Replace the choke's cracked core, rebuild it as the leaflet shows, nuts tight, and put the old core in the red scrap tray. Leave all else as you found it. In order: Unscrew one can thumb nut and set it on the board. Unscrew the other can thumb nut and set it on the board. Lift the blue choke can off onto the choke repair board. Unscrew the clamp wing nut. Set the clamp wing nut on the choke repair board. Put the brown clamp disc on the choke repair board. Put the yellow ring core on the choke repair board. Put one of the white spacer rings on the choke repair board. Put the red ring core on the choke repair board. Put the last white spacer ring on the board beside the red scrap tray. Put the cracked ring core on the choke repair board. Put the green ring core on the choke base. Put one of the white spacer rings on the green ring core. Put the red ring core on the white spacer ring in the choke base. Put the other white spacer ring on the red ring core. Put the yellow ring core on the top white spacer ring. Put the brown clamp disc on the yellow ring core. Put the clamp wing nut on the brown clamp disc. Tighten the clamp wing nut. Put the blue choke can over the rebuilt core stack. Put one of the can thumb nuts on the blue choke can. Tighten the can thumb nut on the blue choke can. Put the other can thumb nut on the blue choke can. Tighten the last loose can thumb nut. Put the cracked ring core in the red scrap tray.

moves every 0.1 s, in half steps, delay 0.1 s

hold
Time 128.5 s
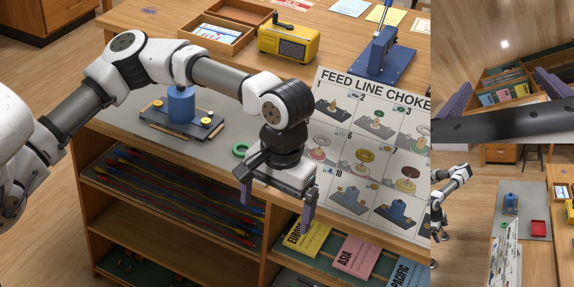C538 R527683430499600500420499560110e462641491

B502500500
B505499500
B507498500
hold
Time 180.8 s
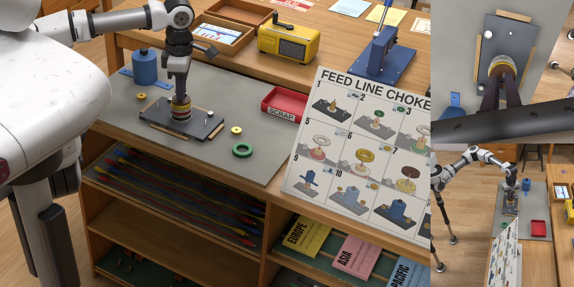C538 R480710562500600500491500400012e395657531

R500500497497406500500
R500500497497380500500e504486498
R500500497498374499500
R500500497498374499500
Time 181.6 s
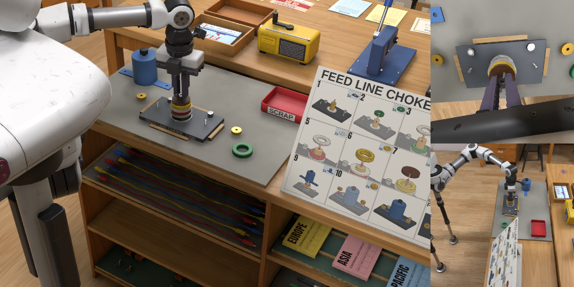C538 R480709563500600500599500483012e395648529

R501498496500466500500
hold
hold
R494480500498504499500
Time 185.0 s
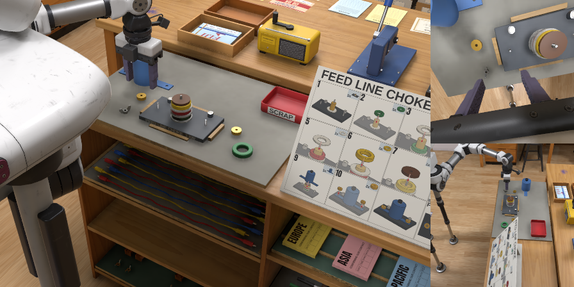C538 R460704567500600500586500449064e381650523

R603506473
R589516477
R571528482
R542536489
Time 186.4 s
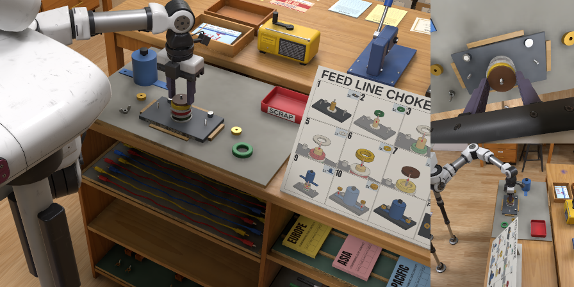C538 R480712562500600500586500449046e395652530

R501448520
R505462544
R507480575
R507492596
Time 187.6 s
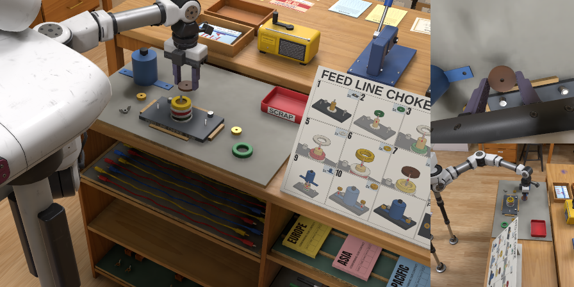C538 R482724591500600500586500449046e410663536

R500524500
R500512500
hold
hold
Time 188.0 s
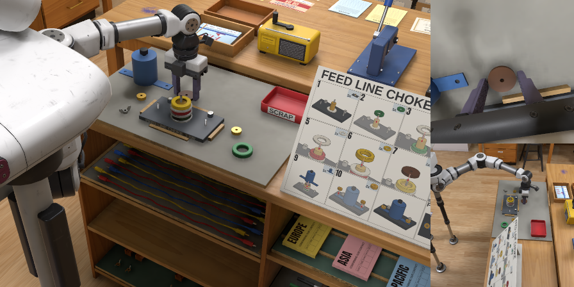C538 R482729591500600500586500449064e410665537

hold
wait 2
R500466500500500500504
R500432497
R499404489
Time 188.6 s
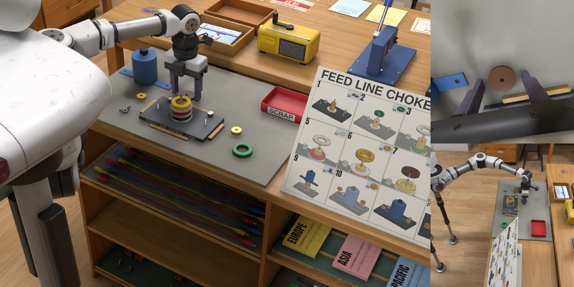C538 R483725591500600500586500449064e410661536

R498400475
R495414451
R495438427e458466482
R493472404e445482481
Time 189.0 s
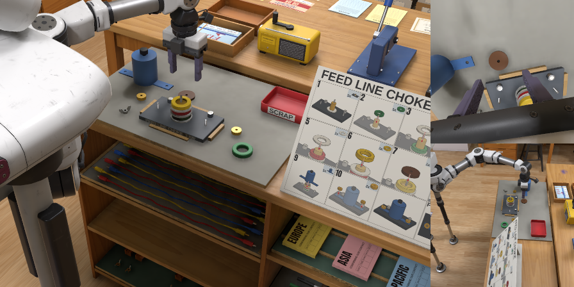C538 R482707584500600500586500449068e405652533

R491498394
R493524407
R495540432
R499552462
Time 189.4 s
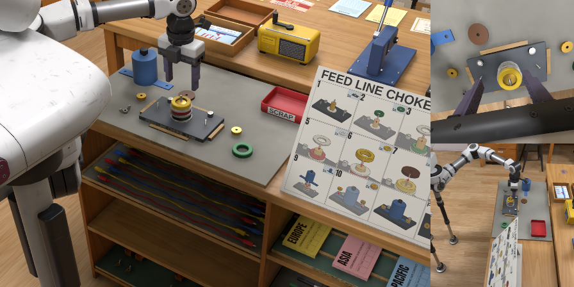C538 R481707565500600501586500449068e396651530

R497550485498500499470
R500534497
R500516500
hold
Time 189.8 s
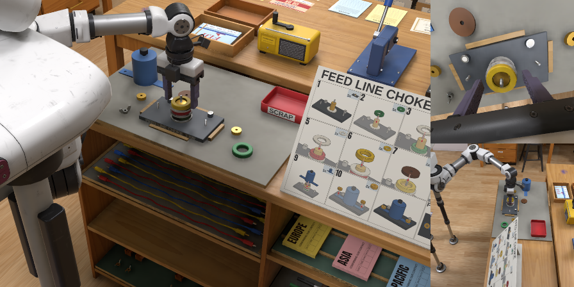C538 R480715562500600500586500449068e395655531

hold
hold
hold
hold
R502474501
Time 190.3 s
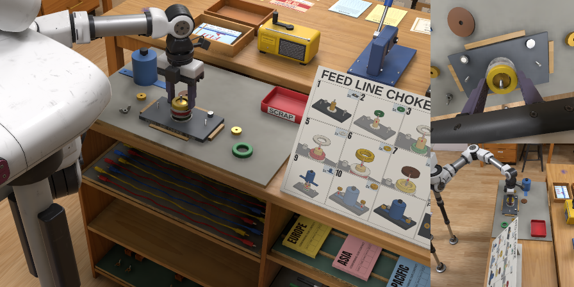C538 R480715562500600500586500449051e395655531

R505452504
R520442520
R535452539
R555468558
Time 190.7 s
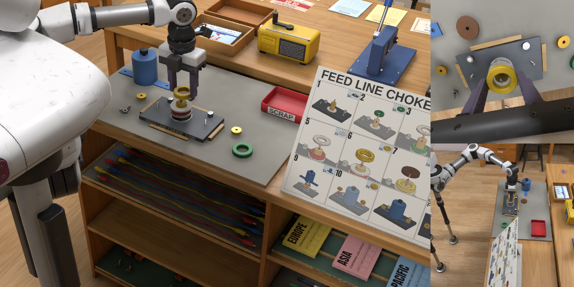C538 R484706566500600500586500449051e400651531

R567482572
R574492580
R575502581
R572514579
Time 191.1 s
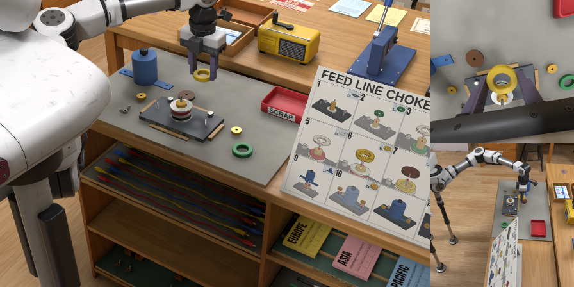C538 R498703581500600499586499449051e420652536

R568532575
R554556560
R540578543
R523588525
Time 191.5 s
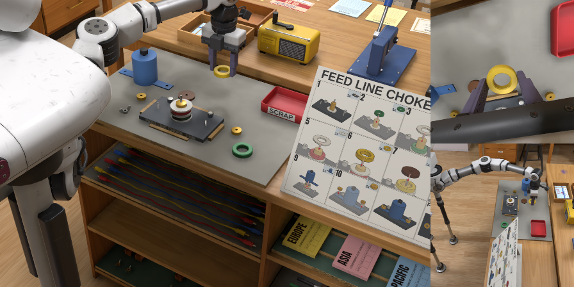C538 R509713593501600499586499449051e439660536

R509586514
R502568504502500501500
R499548502502500501517
R500524500
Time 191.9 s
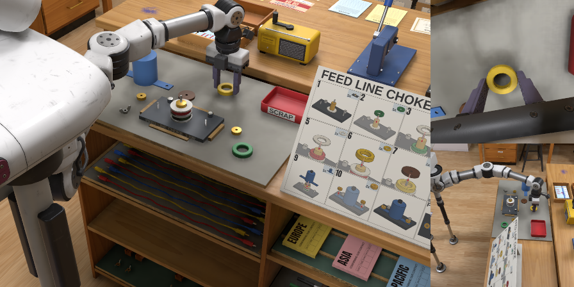C538 R511727595500600500586500449051e441667537

hold
R500502500
hold
hold
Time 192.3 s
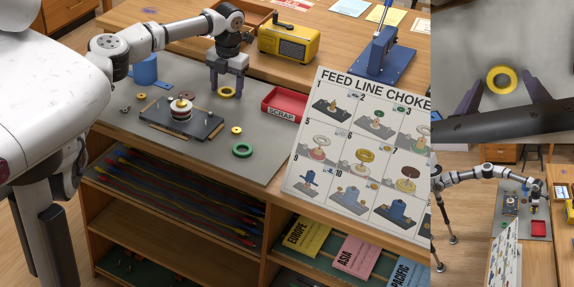C538 R511729595500600500586500449068e441667537

hold
hold
R500472500500500500505
R498440499
R495412493
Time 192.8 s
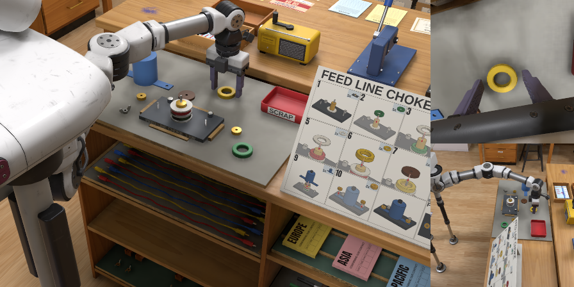C538 R511723595500600500586500449068e441665537

R486406485
R471416469
R456434454
R440460438
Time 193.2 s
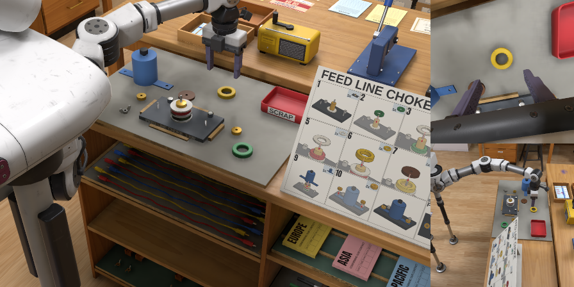C538 R505707589500600501586500449073e432655536

R433478428
R428492421
R428500421
R429512423
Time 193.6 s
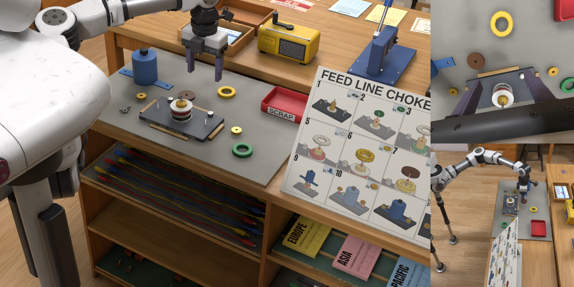C538 R491704574500600501586501449073e410650534

R434522430
R449536445
R468550464
R486554483
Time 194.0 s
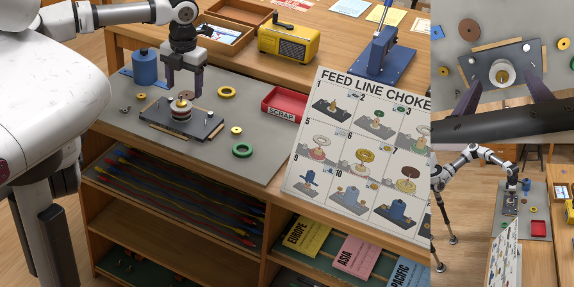C538 R481710563500600501586501449073e396651530

R495548493498500499471
R498528499498500499500
R499514502
hold
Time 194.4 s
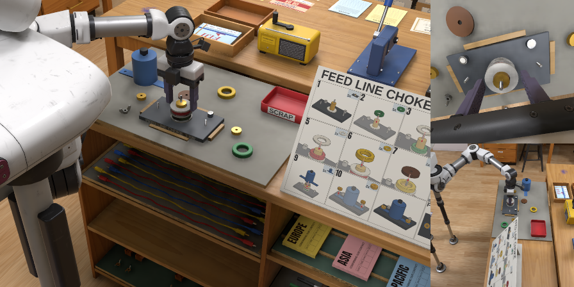C538 R481717562501600500586500449050e395654531

hold
R495504503
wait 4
R493502505502498501505
R493498505500498503528
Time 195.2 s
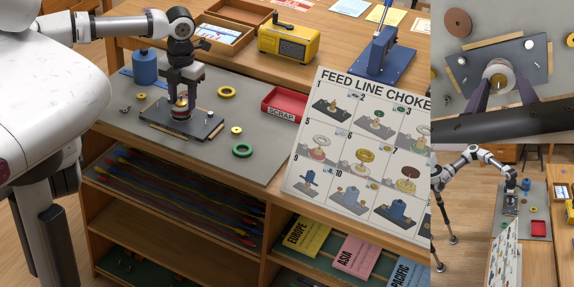C538 R481716562501600500586499449045e395654531

hold
R495498503500500500500
hold
R500500500
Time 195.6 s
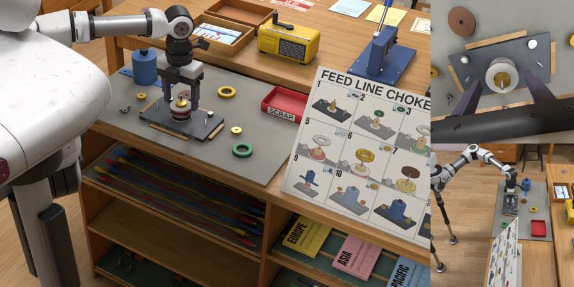C538 R480716562500600500586500450073e395654531

R500504500
R500506500
R501506498
R501504498
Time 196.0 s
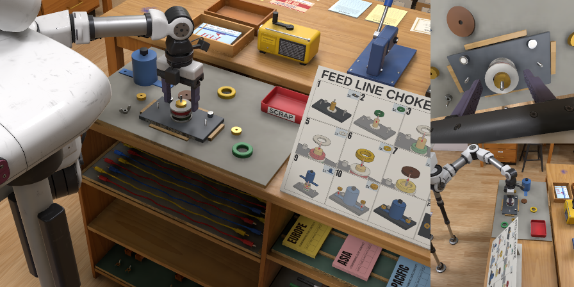C538 R480717562500600500586500450073e395654531

hold
hold
R500500500500500500471
hold
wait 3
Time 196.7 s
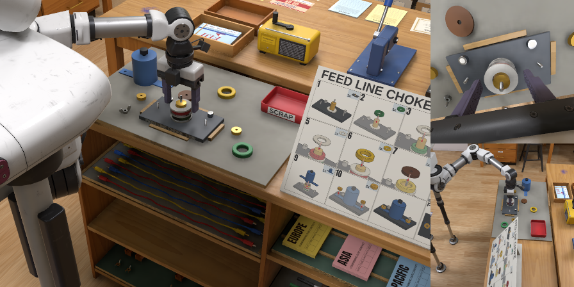C538 R480717562500600500586500449059e395654531

hold
hold
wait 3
R499474502e503496500
R500450506
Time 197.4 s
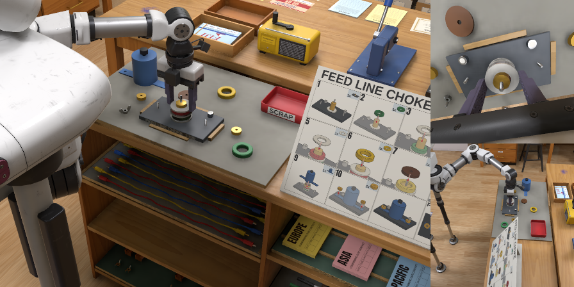C538 R480716562500600500586500449056e395654531

R504438522
R512448545
R519466575
R525480596
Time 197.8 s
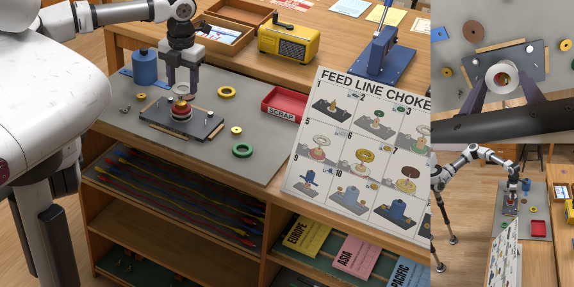C538 R482705571500600500586500449056e400651532

R529492607
R529500610502500501500
R528514609
R524528603
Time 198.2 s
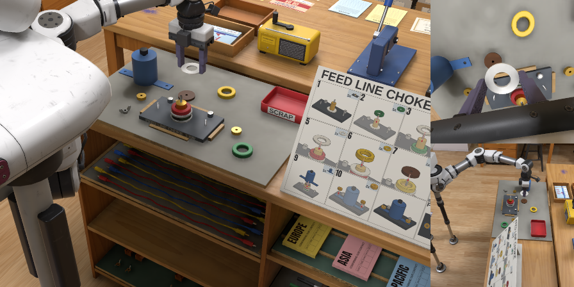C538 R488705592500600499586499449056e418654536

R520554584
R514576563
R510590538
R506590518
